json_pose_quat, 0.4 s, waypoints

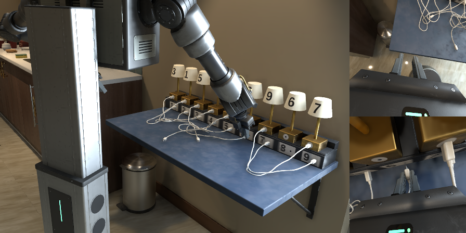R 626 -358 39, 43 -15 -89, -34 -94 0, 12. L 411 332 199, 53 -22 -82, -39 -92 0, 25. Base. Camera -753 -725 604, 83 45 -33, 49 -87 3
{"right": {"position": [0.626, -0.358, 0.039], "rotation": [0.040, 0.957, -0.171, 0.230], "gripper": 0.012}, "left": {"position": [0.411, 0.332, 0.199], "rotation": [0.060, 0.935, -0.188, 0.293], "gripper": 0.025}, "base": [0.000, 0.000, 0.000]}

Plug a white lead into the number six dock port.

{"right": {"position": [0.630, -0.359, 0.041], "gripper": 0.000}, "base": [0.000, 0.000, 0.001]}
